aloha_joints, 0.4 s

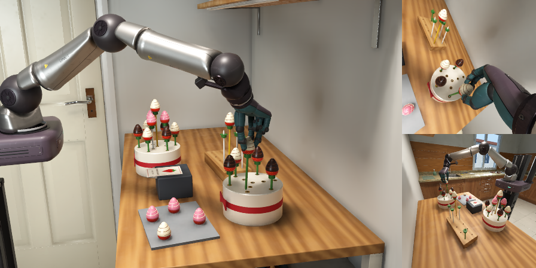R joints 29 61 -21 45 57 74 -92, 654 -308 231, 0 0 -100, 79 61 0, 25, tips 15 27 124, 24 67 125, 6 66 125, -10 43 56, -22 42 51. Torso joints 779. Base. Camera 289 -1302 550, 22 94 -26, 97 -24 -3
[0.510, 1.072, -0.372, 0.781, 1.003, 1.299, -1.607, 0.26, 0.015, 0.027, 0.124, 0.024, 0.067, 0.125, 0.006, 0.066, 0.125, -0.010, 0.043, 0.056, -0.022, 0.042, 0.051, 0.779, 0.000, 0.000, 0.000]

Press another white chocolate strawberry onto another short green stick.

[0.516, 1.095, -0.366, 0.762, 1.005, 1.293, -1.609, 0.10, 0.017, 0.043, 0.120, 0.023, 0.057, 0.122, 0.006, 0.059, 0.123, -0.010, 0.043, 0.056, -0.022, 0.042, 0.051, 0.779, 0.000, 0.000, 0.000]
